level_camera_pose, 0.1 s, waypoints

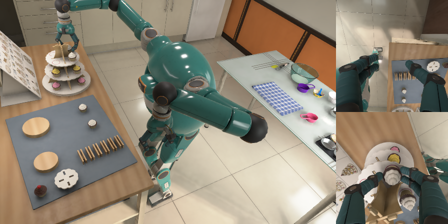R -463 776 1265, -1 100 0, 100 1 3, 37, tips 0 -28 146, 12 25 146, -12 27 147. L 53 697 561, 0 100 -1, -88 0 -47, 60, tips 0 39 145, 12 -38 147, -12 -38 146. Base. Camera 981, 9 69 72, 99 -13 0
R384694566499600500600501503037t500500500i500500500m500500500 L513674390500600499412500453060t500500500i500500500m500500500 B500500500

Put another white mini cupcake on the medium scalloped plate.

R384694566499600499600501503045t500495500i500505500m500505500 Lt500501500i500501500
